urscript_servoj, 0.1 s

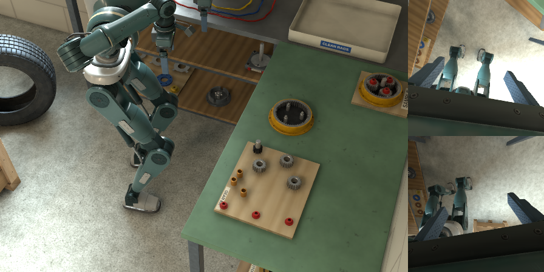R joints 18 118 16 126 -47 99 -141, 260 -324 336, 0 0 -100, 0 -100 0, 110. L joints 106 16 -82 105 -72 97 -89, 352 -1 258, 0 0 -100, 0 -100 0, 110. Torso joints 410. Base. Camera 533 -1636 1500, -8 64 -76, 99 10 -2
servoj([0.3082, 2.0579, 0.2744, 2.2056, -0.8288, 1.7250, -2.4555]) # right
rq_move(0) # right
servoj([1.8530, 0.2782, -1.4383, 1.8354, -1.2516, 1.6963, -1.5456]) # left
rq_move(0) # left
set_torso([0.410])
set_base([0.000, 0.000, 0.0000])

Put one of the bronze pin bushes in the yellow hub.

servoj([0.3075, 2.0573, 0.2733, 2.2047, -0.8301, 1.7251, -2.4565]) # right
servoj([1.8528, 0.2768, -1.4389, 1.8334, -1.2517, 1.6967, -1.5464]) # left
set_base([0.005, -0.009, -0.0069])
